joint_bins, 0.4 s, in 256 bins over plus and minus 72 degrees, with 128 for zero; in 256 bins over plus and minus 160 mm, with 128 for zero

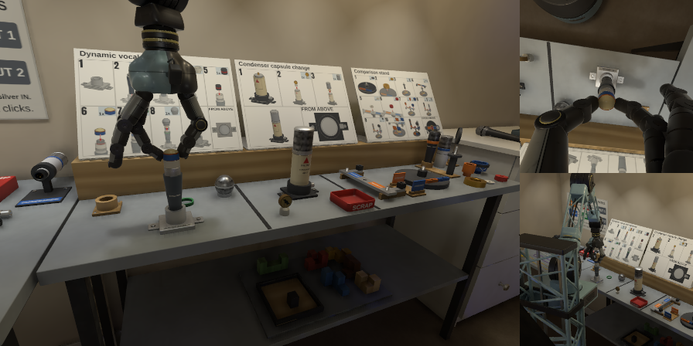R joints -14 36 3 103 -3 41 -57, 697 183 166, 0 -1 -100, 24 97 -1, 22, tips 0 -24 175, 30 96 176, 0 22 177, -30 95 176. Torso joints 505. Camera 208 376 293, 71 -62 -33, -65 -76 3

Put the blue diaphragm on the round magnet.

128 128 128 128 128 128 128 11 128 128 128 128 127 129 128 128 128 128 128 128 128
